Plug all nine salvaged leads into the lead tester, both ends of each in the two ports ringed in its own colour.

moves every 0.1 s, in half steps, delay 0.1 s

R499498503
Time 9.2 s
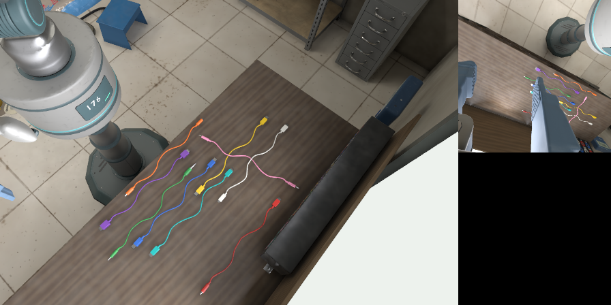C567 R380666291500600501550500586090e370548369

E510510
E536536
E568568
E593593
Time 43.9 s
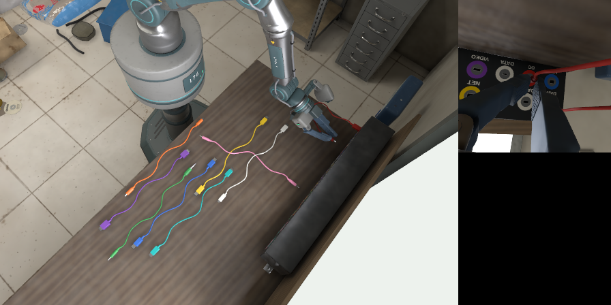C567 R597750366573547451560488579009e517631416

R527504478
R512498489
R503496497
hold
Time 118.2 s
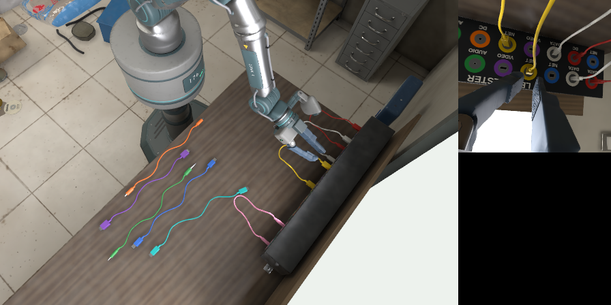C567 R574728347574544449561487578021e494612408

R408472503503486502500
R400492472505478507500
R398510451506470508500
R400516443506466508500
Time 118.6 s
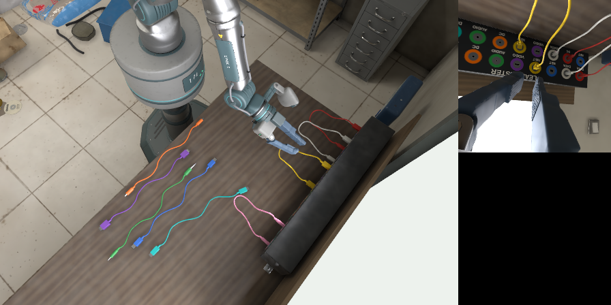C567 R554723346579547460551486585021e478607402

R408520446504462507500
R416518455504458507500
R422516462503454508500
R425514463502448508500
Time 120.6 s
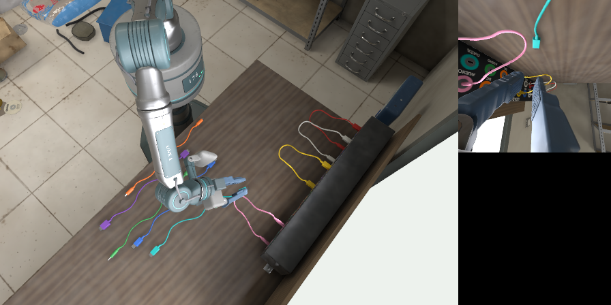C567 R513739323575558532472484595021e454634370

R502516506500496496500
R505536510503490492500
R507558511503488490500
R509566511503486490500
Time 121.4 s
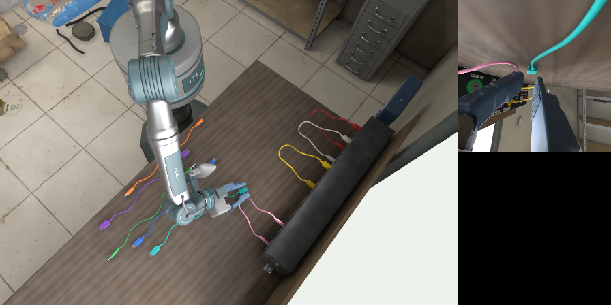C567 R516759326575550542460484590021e456655362

R500514502
R499506504500500500503
R499506504502500502479
hold
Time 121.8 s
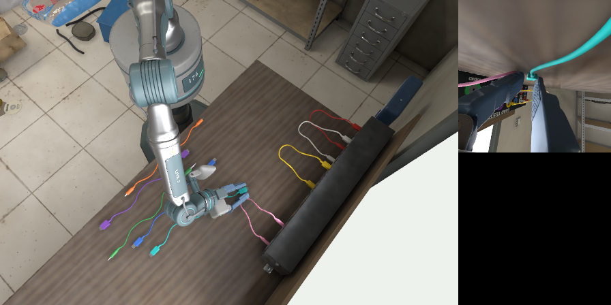C567 R516760325576550542459486590019e456657361

hold
hold
hold
hold
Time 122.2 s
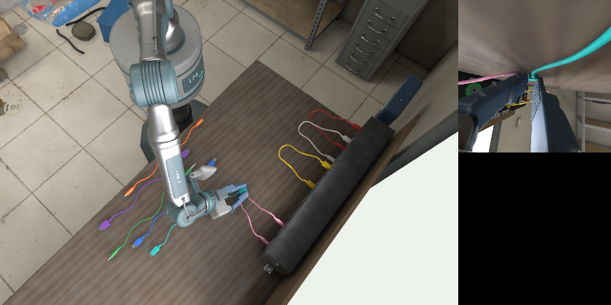C567 R516760325575550542459485590014e456657361

R497484507
R497460507
R499436506
R499424504
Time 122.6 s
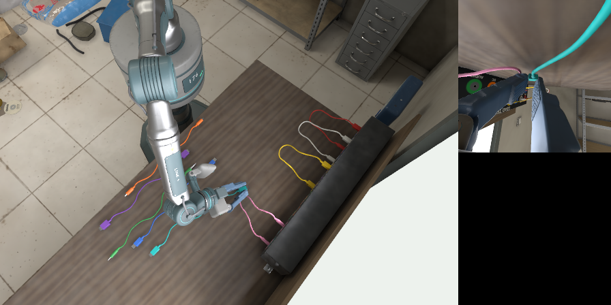C567 R516753326575551542460484590013e456651363

R499414504500500498500
R497412504500506498500
R490430512500530498500
R481454521500556498500
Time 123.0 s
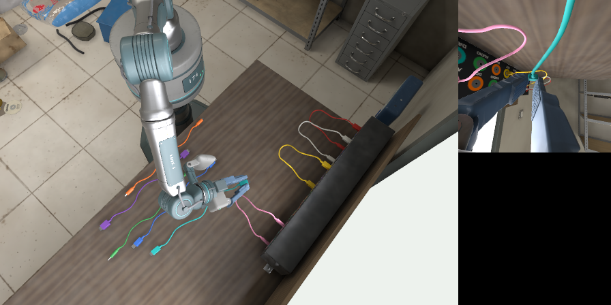C567 R515737326579550535468484594013e453635369

R472482528500574498500
R471502526500580500500
R485516517502580500500
R503518501502576499500
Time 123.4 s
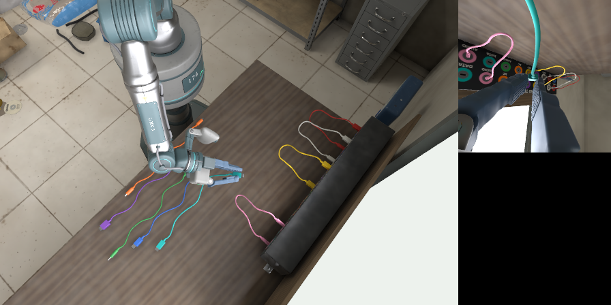C567 R510736331586549486524484596013e450618380

R529520479502564499500
R552520460500552500500
R563520450500534500500
R565516450498520499500
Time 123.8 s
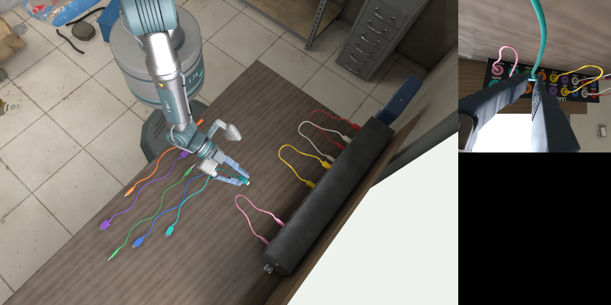C567 R520741324575550456558484580013e462619382

R561514449
R561514448
R560514448
R559514449
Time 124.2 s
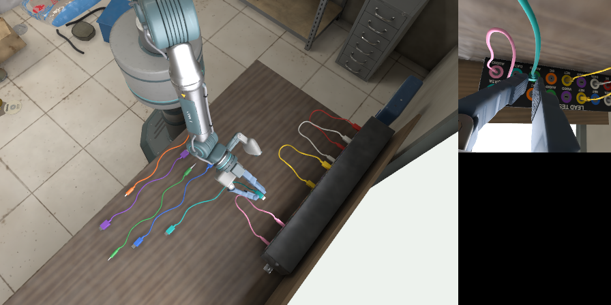C567 R533745312573549453561484578013e471626379

R548512448
R533510447
R512508447
R498506449
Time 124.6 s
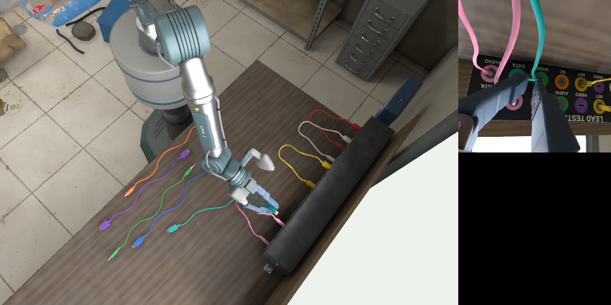C567 R540749301573549453561484578013e474634375

R499502457
R507498470
R508496486
hold
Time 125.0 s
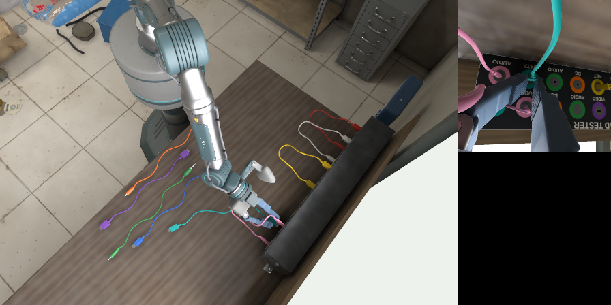C567 R541750294573549453561484578013e474638373

hold
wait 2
R503498500502500501500
R505500496503500502500
R506498495
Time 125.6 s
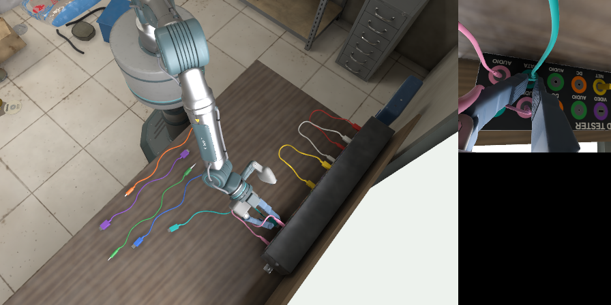C567 R541750293573550453561483577013e474638373

R506496495
R509496494
R509498494
R507496497
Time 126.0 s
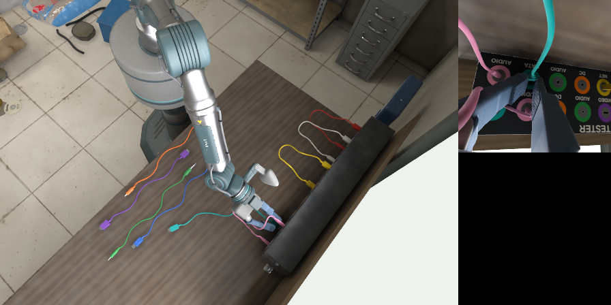C567 R543750292573550453561483577013e475639373

hold
hold
R508496496494500495500
R510496493490500490500
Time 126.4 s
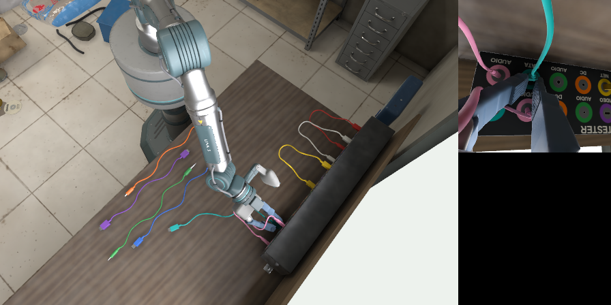C567 R543750291572550453562483577013e475640373

R513494489491500489500
R516492487491500491500
R519492486
R519494486
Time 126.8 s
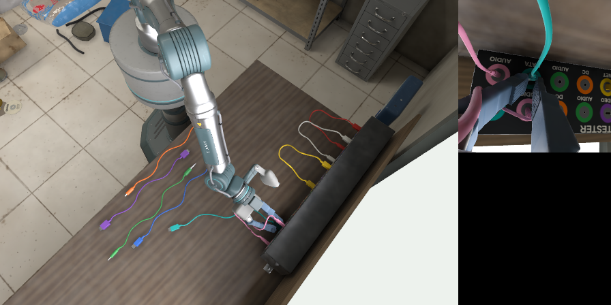C567 R544750291575544450561484577013e476642372

R519494486498498496500
R518494488
R510494492
R503494499
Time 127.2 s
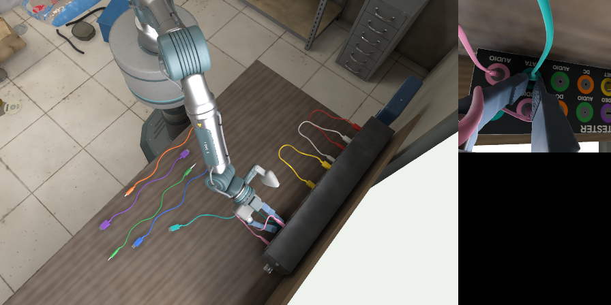C567 R544750291575544451561484578013e475643372

R498494503
R494494508
hold
hold
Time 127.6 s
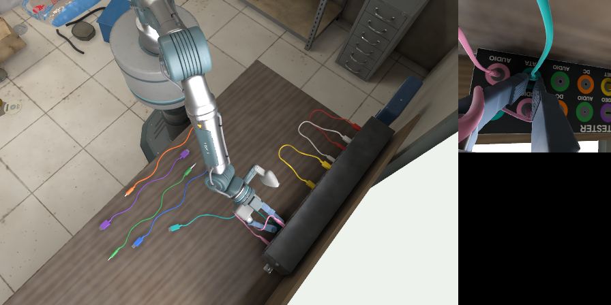C567 R544750291576543450561484578013e475642372

R495494508499500502510
R495494508499500502509
hold
hold
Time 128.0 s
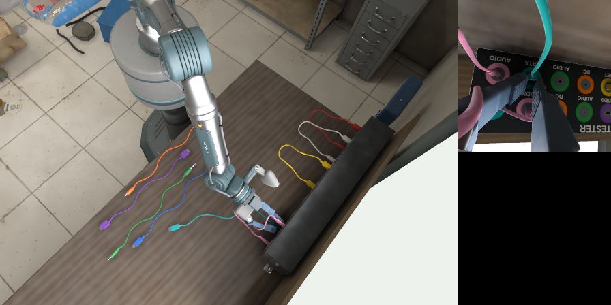C567 R543750291575543450561484578022e475641372

R498498503
R488492514
R476484528
R461478539
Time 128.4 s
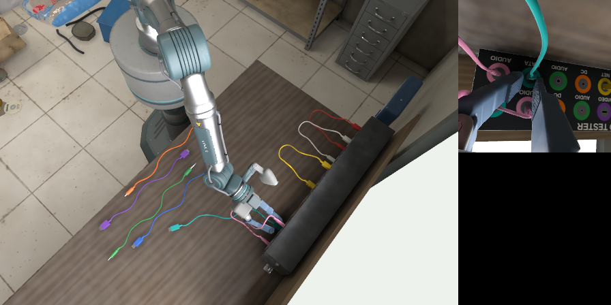C567 R541749293575543450561484578022e474639373

R452478545
R443478551
R439478555
R436476558
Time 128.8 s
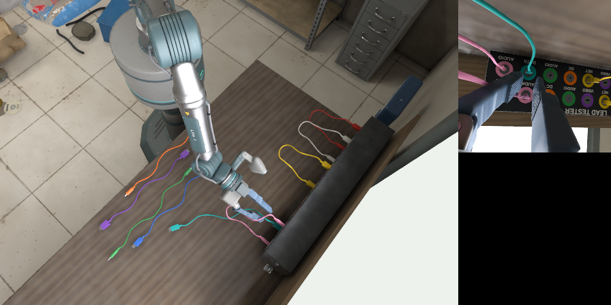C567 R531744303575543450561484578022e467630376

R433476559
R433478556500502500500
R431480548502508501500
R425482519503534502500
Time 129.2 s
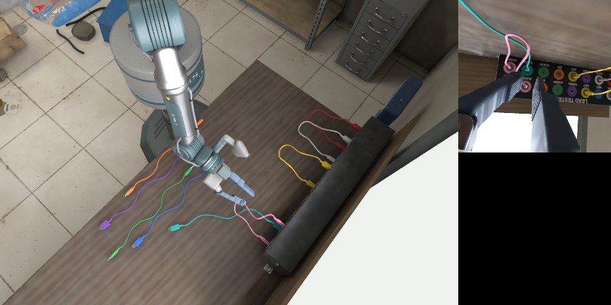C567 R516740314574543449562484577022e460621379

R416486487503560502500
R415494464505576503500
R414498455507584503500
R416498455507586504500
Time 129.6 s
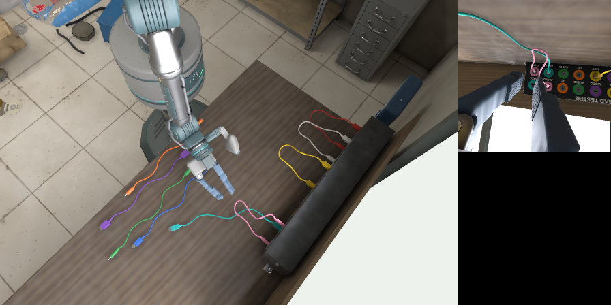C567 R501738312551546427586484549022e462617383

R416498459508584502500
R419496462508584501500
R420496465508582498500
R423498467507580497500
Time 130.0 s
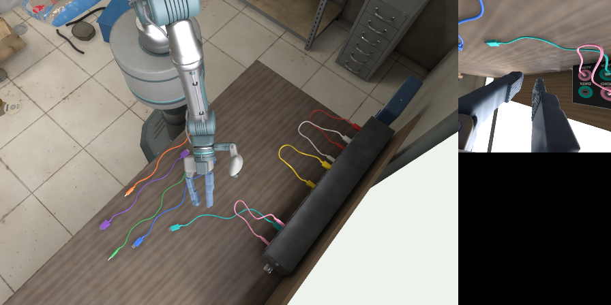C567 R481738301493551415597484483022e472616388

R423498470507580496500
R428498472508578497500
R438498478506570497500
R450500483504560495500
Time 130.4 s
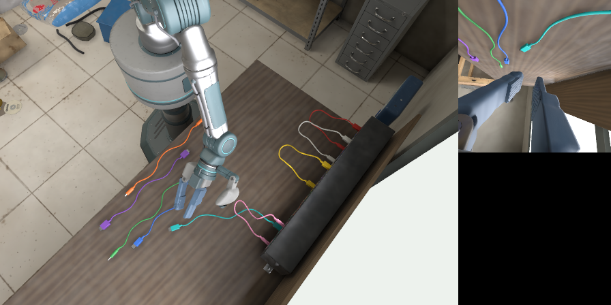C567 R465738294451556434572484433022e475623384

R465504489502542497500
R478506494501526498500
R489502500500512500500
hold
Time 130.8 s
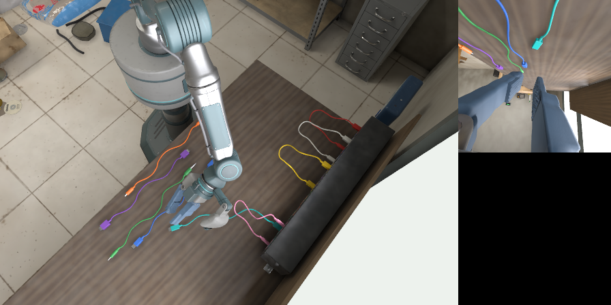C567 R459739291436559451550484415022e475628380

R499496502
hold
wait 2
R497496501
hold
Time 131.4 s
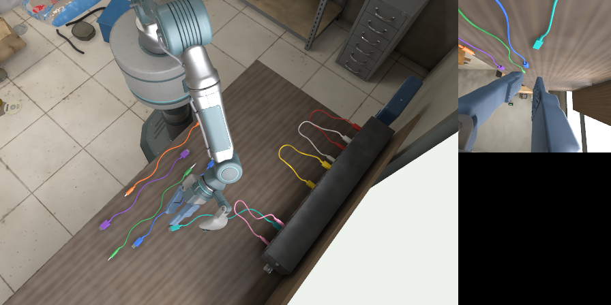C567 R459739291435558451550484415022e475628380

hold
hold
R498516499497508501500
R496536494496516505500
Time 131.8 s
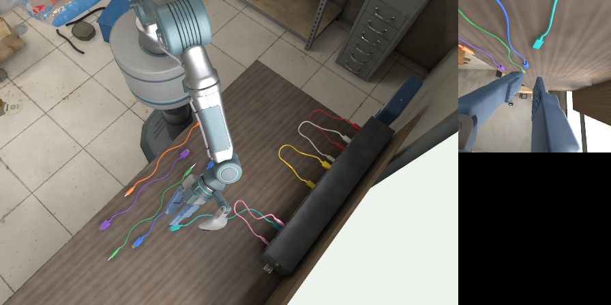C567 R458740291434558452548484414022e476630379

R495556490495522509500
R494562490495524511500
R495562495496518509500
R498552500497510506500
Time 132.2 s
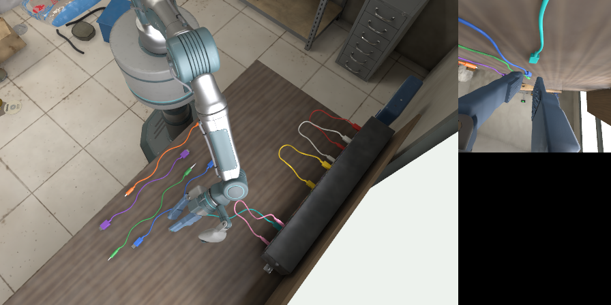C567 R457754288423552462535484408022e480649371

R498538502
R500528502
R500514502
hold
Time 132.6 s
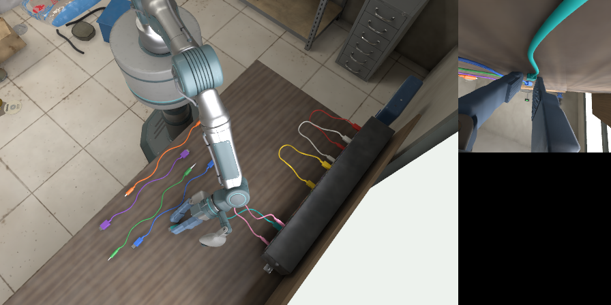C567 R457760288422551463534484407022e481655370

R500504502500500498478
hold
R500504502
hold
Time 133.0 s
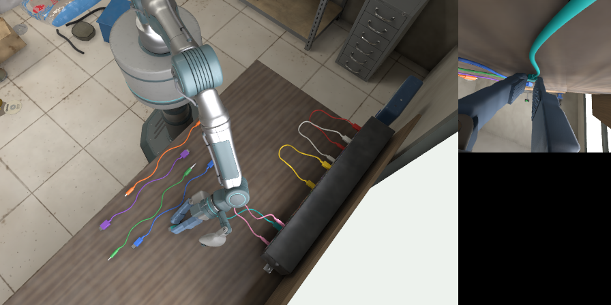C567 R457760289422551463534485407014e481655369

hold
hold
hold
hold
R502482500500498500500
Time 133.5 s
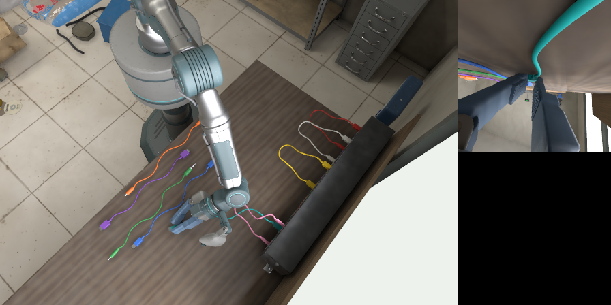C567 R457760288422551463534484407013e481655369

R504458500498494500500
R514434501498484504500
R528422503495470506500
R546414500490454511500
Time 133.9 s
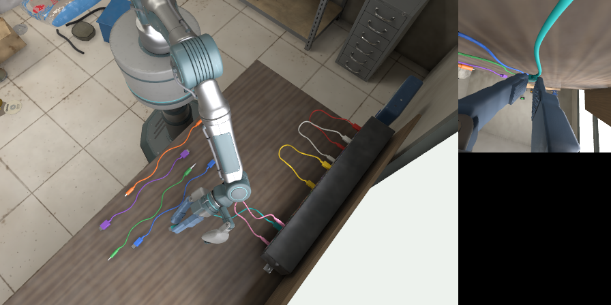C567 R461749288427549453546483413013e482644374

R560410497488440512500
R569408496487432511500
R573410497486428508500
R579422499487426505500
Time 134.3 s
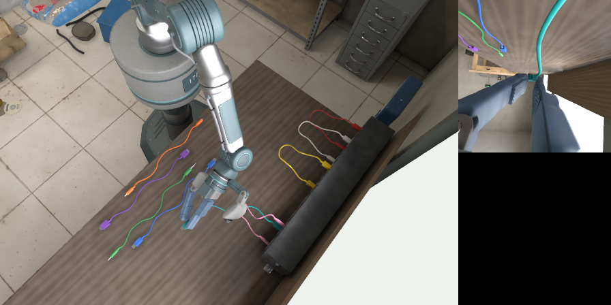C567 R475730287455538419582481446013e480625384

R582436502488422500500
R583454501494420498500
R581472503500420497500
R576490507505424496500
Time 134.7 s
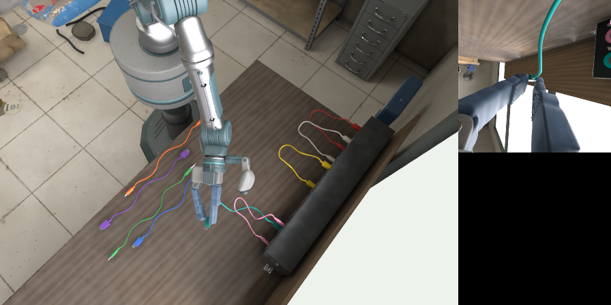C567 R493720287507534406598479500013e470614389

R575504510508426498500
R569516511512428502500
R565524511513430503500
R563528510513432505500
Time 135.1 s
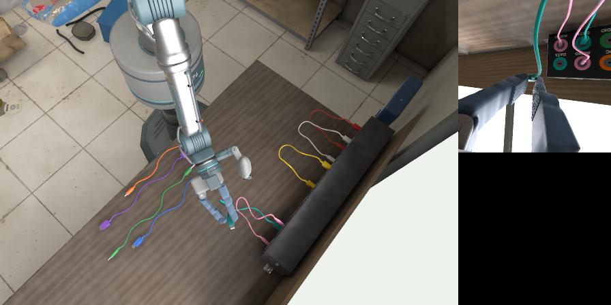C567 R508723289552541425585477547013e461615385

R566530507512434505500
R560532497511446506500
R551532485507464504500
R545528476501482503500
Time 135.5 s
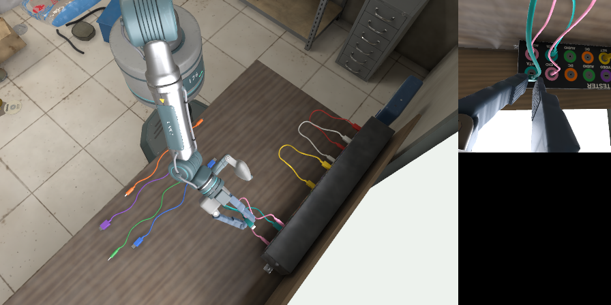C567 R521731289574548453562475574013e459625377

R543524472500494500500
R535514473
R529506477
R517498486
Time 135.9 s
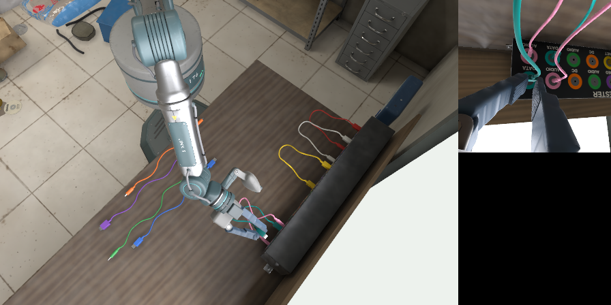C567 R529735283576548456560475576013e463632373

hold
hold
hold
R501496503499500502500
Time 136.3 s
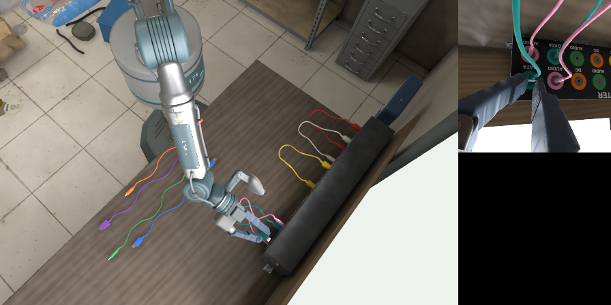C567 R530735282576548455560475576013e464633373

R503498499499498506500
R506496497500498509500
R506496497
R507496497
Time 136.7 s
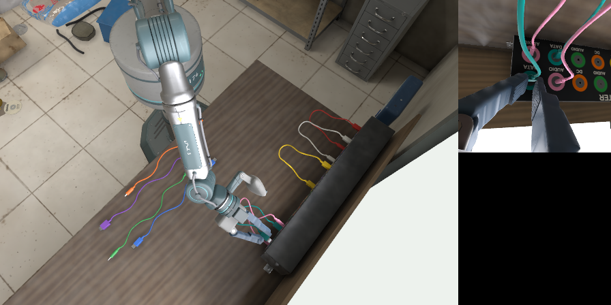C567 R531735281574551456561478576013e465633373

R508498495
R510496495
R510496495
hold
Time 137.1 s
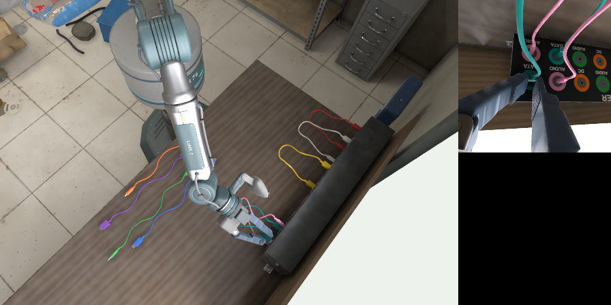C567 R532735280573552456561478576013e466634373

hold
hold
R508496495493500493500
R513494491488500490500
R515494488490500489500
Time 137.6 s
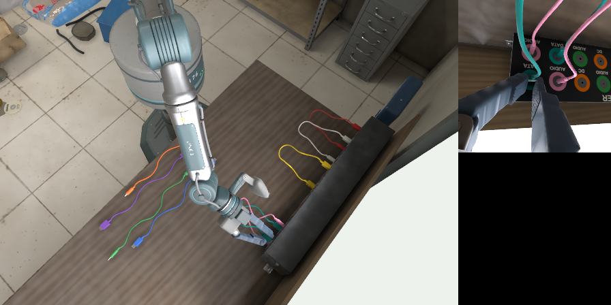C567 R533735280575549455560479577013e466635372

R518492485494500491500
R520492482494500494500
R521494484
R520494486495500497500
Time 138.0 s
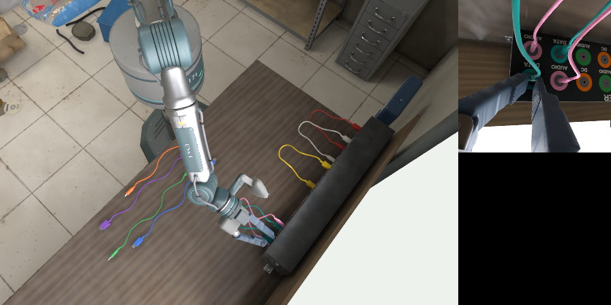C567 R533735279576546454560478577013e466637371

hold
R511494493
R503494499
R498496503
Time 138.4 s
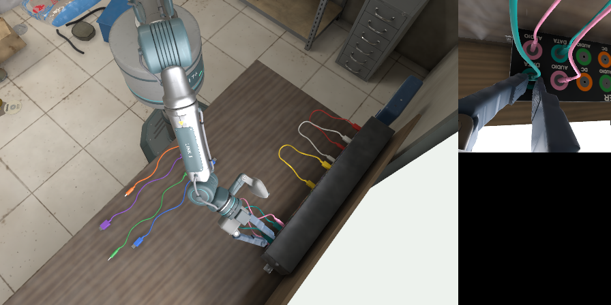C567 R533735279576545454560479577013e466636371

R496496507
R496496507
hold
hold
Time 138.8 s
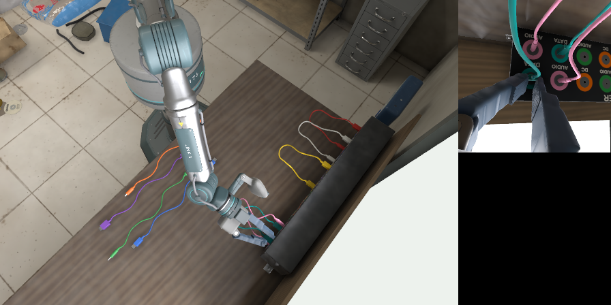C567 R533735279577544453559479578013e465636371

R496496507500498500510
R496496507500498500509
hold
hold
R490492508
